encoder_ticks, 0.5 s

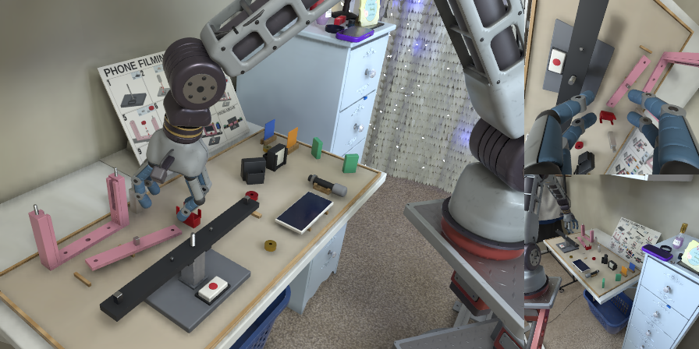R joints 6 32 97 -16 42 32, 888 -109 985, 15 -20 -97, 87 -44 22, 46, tips 19 -31 147, 18 31 147, -18 31 147, -18 -31 146. Torso joints 420. Base. Camera 940 519 1429, -28 -80 -52, -96 28 7
2116,2415,3154,1869,2521,2417,46,19,-31,147,18,31,147,-18,31,147,-18,-31,146,420,0,0,2048

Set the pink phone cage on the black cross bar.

2127,2431,3176,1524,2411,2373,46,19,-31,147,18,31,147,-18,31,147,-18,-31,145,420,0,0,2048
